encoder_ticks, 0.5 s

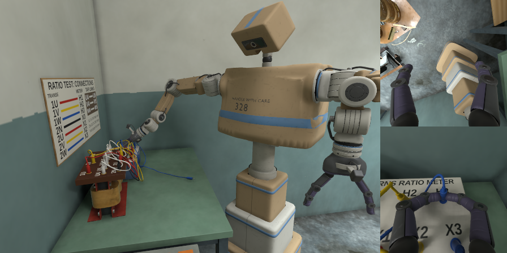R joints 65 93 -122 88 15 -30 -154, 328 -757 124, 61 -57 -55, -68 -73 1, 6, tips 0 -12 130, 0 11 132. L joints 102 60 -104 142 -83 0 -71, 251 330 182, 0 0 -100, 47 -88 0, 126, tips 0 75 146, 0 -74 147. Torso joints 533. Base. Camera 880 400 531, -69 -69 -23, -70 71 -3
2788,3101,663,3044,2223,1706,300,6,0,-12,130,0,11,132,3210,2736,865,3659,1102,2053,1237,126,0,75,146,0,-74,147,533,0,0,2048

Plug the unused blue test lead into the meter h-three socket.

2779,3097,655,3048,2236,1698,303,0,0,6,117,0,-17,110,3210,2736,865,3659,1102,2053,1236,126,0,75,146,0,-74,147,533,0,0,2048
